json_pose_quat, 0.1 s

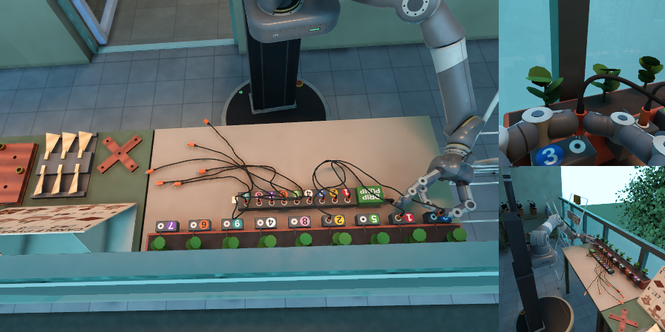R 775 315 122, 84 -54 -10, -54 -84 0, 3, tips 0 -16 158, 30 96 176, 0 11 160, -30 95 176. Base. Camera 961 -172 1009, -42 0 -91, 13 99 -7
{"arm": {"position": [0.775, 0.315, 0.122], "rotation": [0.190, 0.712, -0.208, 0.643], "gripper": 0.003, "thumb": [0.000, -0.016, 0.158], "index": [0.030, 0.096, 0.176], "middle": [0.000, 0.011, 0.160], "ring": [-0.030, 0.095, 0.176]}, "base": [0.000, 0.000, 0.000]}

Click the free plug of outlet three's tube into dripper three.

{"arm": {"position": [0.775, 0.316, 0.114], "rotation": [0.197, 0.692, -0.202, 0.664], "gripper": 0.000, "thumb": [0.000, 0.001, 0.147], "index": [0.030, 0.095, 0.176], "middle": [0.000, -0.016, 0.140]}}
